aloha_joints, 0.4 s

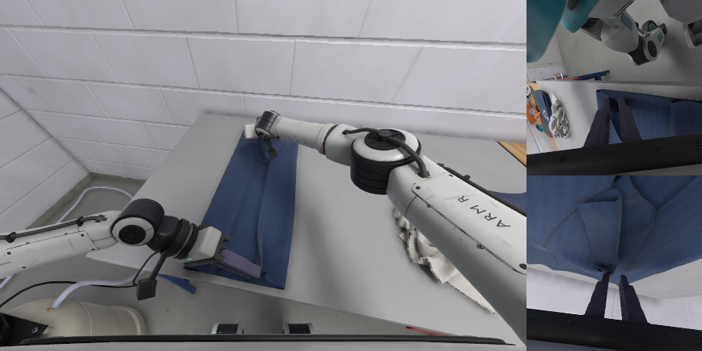R joints 82 -6 -108 33 -119 34 -127, 780 22 848, 75 16 -65, -20 98 0, 20. L joints 47 57 -74 134 83 -52 55, 257 27 834, -13 -70 -71, 12 70 -71, 16. Torso joints 322. Base. Head 0 48. Camera 149 0 1289, 67 0 -74, 0 -100 0
[0.816, 0.992, -1.284, 2.344, 1.452, -0.899, 0.966, 0.12, 1.429, -0.113, -1.893, 0.581, -2.080, 0.593, -2.212, 0.16, 0.322, 0.000, 0.000, 0.000, -0.001, 0.839]

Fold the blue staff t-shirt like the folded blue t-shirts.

[0.888, 1.076, -1.224, 2.389, 1.565, -0.980, 0.957, 0.21, 1.549, -0.037, -1.876, 0.797, -2.058, 0.746, -2.142, 0.23, 0.322, 0.000, 0.000, 0.000, -0.001, 0.840]
